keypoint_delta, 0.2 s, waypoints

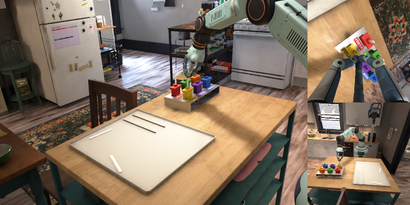R 142 397 1219, -28 93 26, 26 -19 95, 0, tips 0 -7 147, 7 4 148, -7 4 148. Base. Camera 574, -3 40 92, 100 6 0

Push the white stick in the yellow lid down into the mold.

R501510500498500500498500500t500506496i492496495m508495495 B500500500
